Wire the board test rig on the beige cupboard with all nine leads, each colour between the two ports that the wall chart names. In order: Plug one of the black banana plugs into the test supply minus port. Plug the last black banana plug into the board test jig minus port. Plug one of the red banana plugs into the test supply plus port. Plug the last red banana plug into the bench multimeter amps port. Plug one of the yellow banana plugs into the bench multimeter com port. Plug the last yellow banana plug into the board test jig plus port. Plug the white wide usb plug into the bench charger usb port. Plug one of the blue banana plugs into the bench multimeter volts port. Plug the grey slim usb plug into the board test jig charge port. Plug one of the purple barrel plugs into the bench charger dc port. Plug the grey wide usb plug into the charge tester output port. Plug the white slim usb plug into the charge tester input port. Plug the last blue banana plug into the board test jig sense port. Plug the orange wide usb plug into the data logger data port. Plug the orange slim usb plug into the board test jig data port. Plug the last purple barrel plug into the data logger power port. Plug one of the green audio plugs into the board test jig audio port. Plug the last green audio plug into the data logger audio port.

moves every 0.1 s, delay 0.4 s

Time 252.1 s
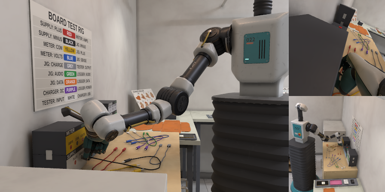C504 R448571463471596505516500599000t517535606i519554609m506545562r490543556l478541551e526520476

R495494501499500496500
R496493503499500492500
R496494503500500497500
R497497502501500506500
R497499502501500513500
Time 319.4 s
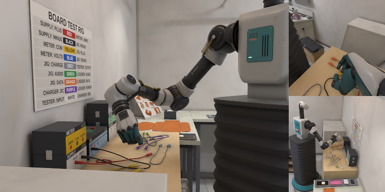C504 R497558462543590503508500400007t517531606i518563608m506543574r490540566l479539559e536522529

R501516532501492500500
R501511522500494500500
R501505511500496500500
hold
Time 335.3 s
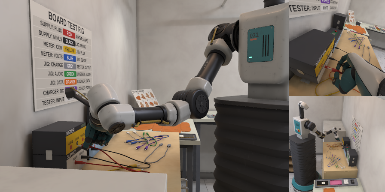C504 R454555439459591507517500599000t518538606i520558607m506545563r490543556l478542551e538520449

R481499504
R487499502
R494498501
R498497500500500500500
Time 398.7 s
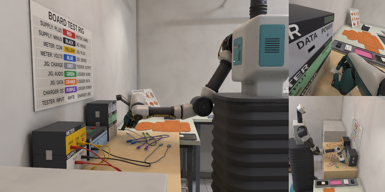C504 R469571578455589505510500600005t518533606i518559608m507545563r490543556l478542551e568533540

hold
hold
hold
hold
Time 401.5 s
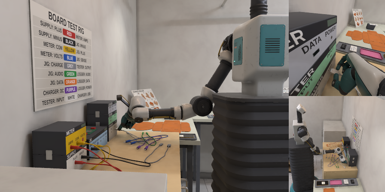C504 R464571579448585504507500600004t517533607i519559609m507545563r490543556l478542551e568533542

R500504499503500521500
R499502499502500514500
R497498499499500499500
R495494499498500486500
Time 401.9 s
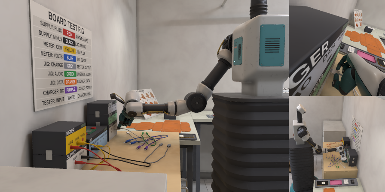C504 R463570579458591503507500600004t517533607i518559609m507545563r490543556l478542551e561529542

R494492499497500480500
hold
R497499499500499501500
R498503499502499514500
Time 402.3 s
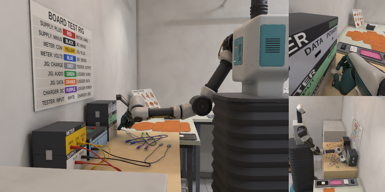C504 R463570579448585504507500600004t517533607i518559609m507545563r490543556l478542551e567533542

R499504498503500520500
R498502498502500515500
R497499498500500503500
R495496499499499492500
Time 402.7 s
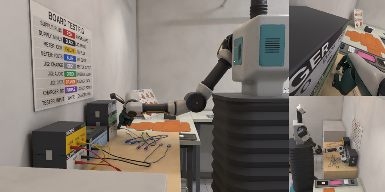C504 R463570579457590502507501600004t516533607i518559609m507545563r490543556l478542551e560528542

R494494499498500486500
R494495499499500490500
R495497498500500497500
R496499498501499503500
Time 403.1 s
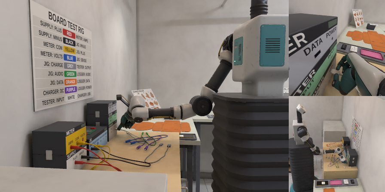C504 R463570579446584504507500600004t517533607i518559609m507545563r490543556l478542551e567533542

Rt505520488i504480487
hold
hold
hold
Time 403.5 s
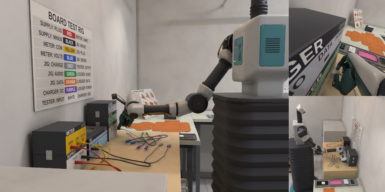C504 R463570579455589503507500600004t516533607i518559609m507545563r490543556l478542551e562530542

hold
hold
hold
R499498499t504516492i503485491
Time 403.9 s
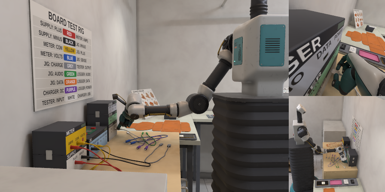C504 R462570579453588503507500600004t517533607i519559609m507545563r490543556l478542551e563530542

R501498499t501506497i501494497
Rt500499500i501501500
R502499499t499496501i500503500
R506500498500502499500t500494501i500506500
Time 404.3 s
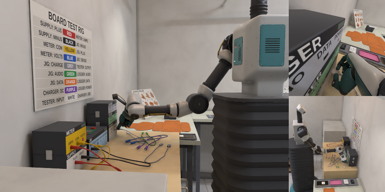C504 R462570579453588503507500600004t517533607i519559609m507545563r490543556l478542551e563530542

R511501497500504498500t500496500i499507500m500499505r500498504l501498503
R513502496500505497500t500499499i499504500m500498507r500499504l501497505
R512504497500505497500i499501499m500498508r500498507l501497505
Rt500501499m500500506l501499505
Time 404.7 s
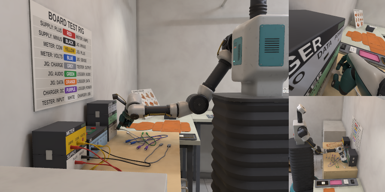C504 R462570579453588503507500600007t517530608i519560609m507545563r490543556l478542551e563531542

R504501499m500501504r500500503
Rm500501503r500500502l500500503
Rr500500502
hold
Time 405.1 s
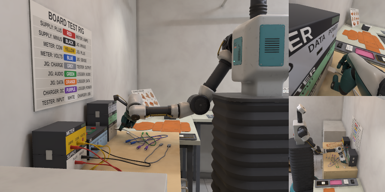C504 R467572578456590506513500599011t517528607i517565608m507542570r490541562l478539556e564531541

Rt500505500i500495500r500500502
hold
hold
Rt500502500i501495500
Ri501495500
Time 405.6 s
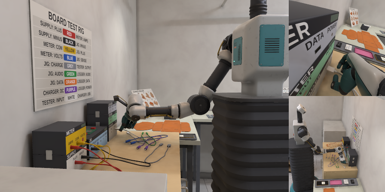C504 R467572578457590506513500599011t517529606i517565608m507543574r490540565l478539559e565531541

Rt500498500i501495500
Rt500496500i500495500
Ri500495500
Rt500502499i500499499
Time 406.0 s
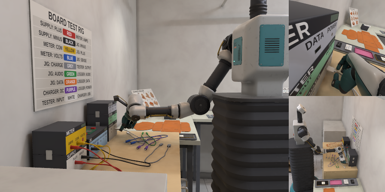C504 R467572578457590506513500599003t517534607i518559608m507543574r490540566l478539559e565531541

Rt501507498i501496497m500500498r500500498l501501499
Rt501512495i501493494m500500497r500500497l501500497
Rt501513493i502489493m500500497l501501497
Rt501512494m500500497r500500497
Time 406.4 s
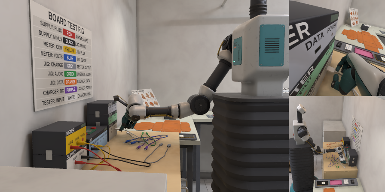C504 R467572578457590506513500599003t517530606i519553608m507543574r490540566l478539559e565531541

Ri502489494m500500497r500500497l501500498
Rm500500497l500500498
Rt502512494i502488493m500500497r500500497l500500498
Ri502487492m500500497l500500498
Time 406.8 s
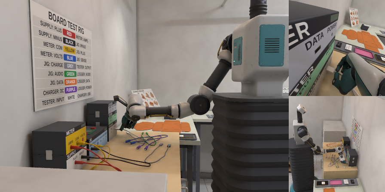C504 R467572578457590506513500599000t518537605i519552607m507544571r490540563l479540557e565531541

hold
Rt502513494m500500497r500501497l500501498
hold
R500498499
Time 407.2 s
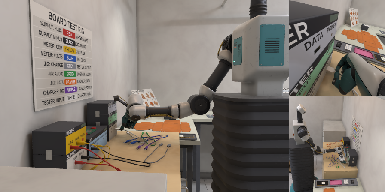C504 R467572578457590506513500599000t518537605i519552608m507544567r490540560l479540554e565531541

R500497499t502513493i503487491m500501498r500501498l500501499
hold
R500496499
R499496499
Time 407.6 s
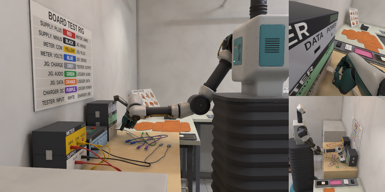C504 R467572578457590506513500599000t517538606i519552608m507544564r490541557l478541552e565531540

R497497498
R496498498
R495500498
hold
R495498499
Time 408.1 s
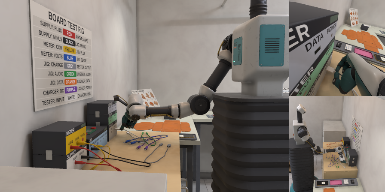C504 R467572578457590506513500599000t517538606i519552608m507545562r490542556l478541551e564531540

R495494499
R494491499
R494491499
R494494499
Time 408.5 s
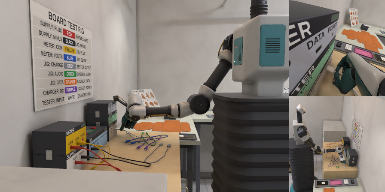C504 R467572578457590506514500599000t517538606i519552608m507545562r490542556l478541551e564531540

R494498499
R494502499
R493501499
hold
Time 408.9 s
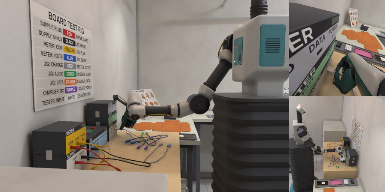C504 R467571578457590506514500599000t517538606i519553609m507545562r490542556l478541551e563530540

R493496498
R493495498
hold
hold
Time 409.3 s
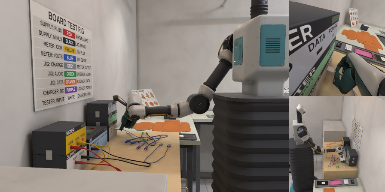C504 R467572578457590506514500599000t516538606i519553609m507545562r490542556l478541551e563530541

hold
hold
hold
R497497498t503511494i503488491m500500501r500501500
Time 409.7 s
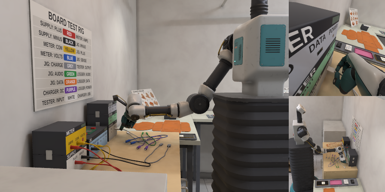C504 R466571578457590506514500599000t516538606i519553609m507545562r490542556l478541551e563530541

R500498499500500500500t502503498i501497496m500499505r500500503l500500502
R501499499t501494500i499508498m499499509r500498508l501497505
Rt501490502i499512499m499499506r500498506l500498505
R501497499t501489503i498512500l500499503
R502495499t500494501i499506501m500500502r500500502l500500502
R503492499t500499499r500500502
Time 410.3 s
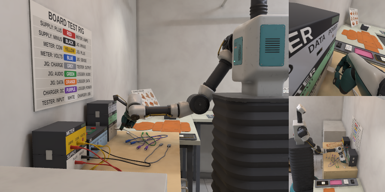C504 R467571578457590506514500599000t516538605i519554608m507544565r490542558l478541552e563531540

R504490499m500500504r500500502l501500502
R507486498m500500502r500500502
R512484498m500500502l501500502
R519485496
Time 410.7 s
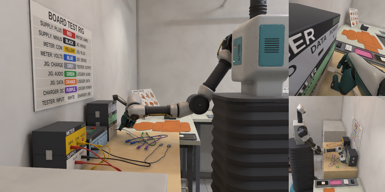C504 R466571578457590506514500599011t517528607i517566608m506543571r490540563l478539557e564531540

R525487496
R520491496
R510495498
hold
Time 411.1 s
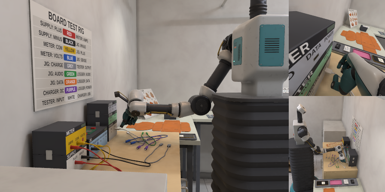C504 R469566578457590506514500599010t517529606i517565608m506543574r490540566l479539559e565532540

hold
hold
hold
B499501501
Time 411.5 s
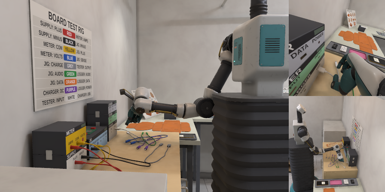C504 R476564577457590506514500599010t517529606i517565608m506543574r490540566l479539559e571535539

B493505510
B482512526
B471519541
B467522548
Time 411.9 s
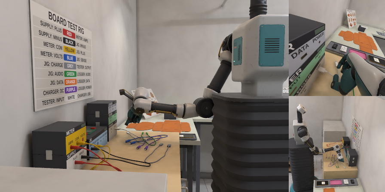C504 R475564577457590506514500599010t517529606i517565608m506543574r490540566l479539559e571535539

B470520543
B481513527
hold
hold
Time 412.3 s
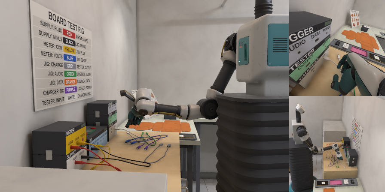C504 R477564561457590502505500600010t517529606i517565608m506543574r490540566l479539559e576535532

hold
hold
hold
hold
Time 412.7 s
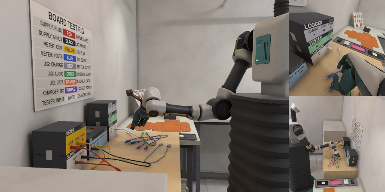C504 R482563546456590500499499600010t517529606i517565608m506543574r490540566l479539559e581535523

hold
hold
hold
hold
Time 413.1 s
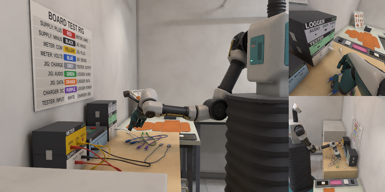C504 R480564547457590500499500600010t517529606i517565608m506543574r490540566l479539559e581535523

hold
R502500501500494500500
R504502503500487500500
R505504507500479500500
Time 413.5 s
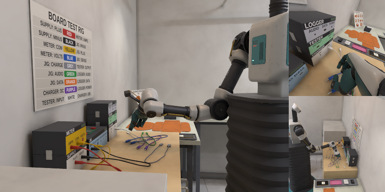C504 R481564547457590500499500600010t517529606i517565608m506543574r490540566l479539559e581535523

R505504509500474501500
R505503511500471501500
R505503510500471501500
R504504508500474501500
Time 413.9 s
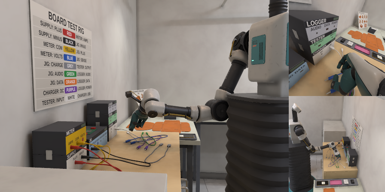C504 R481565548457590495489500599010t517529606i517565608m506543574r490540566l479539559e583536525

R504507506500477500500
R503508505500483500500
R502507504500488500500
R501504502500494501500
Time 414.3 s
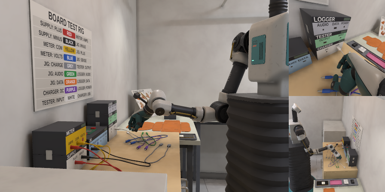C504 R483567551461590480454500589010t517529606i517565608m506543574r490540566l479539559e591540536

hold
hold
R501498499500500500500
hold
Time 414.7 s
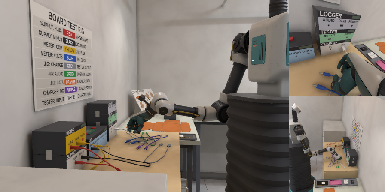C504 R483570553466590472436500577010t517529606i517565608m506543574r490540566l479539559e595541545

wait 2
R493507493500495500500
R486515488500491500500
R482520486500491500500
R483519490500494500500
R489516495
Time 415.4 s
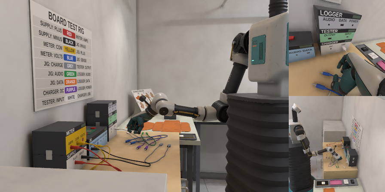C504 R484571553466590472435500576010t517529606i517565608m506543574r490540566l479539559e596541546

R494513498500500500500
R499507500
hold
Rt500500501
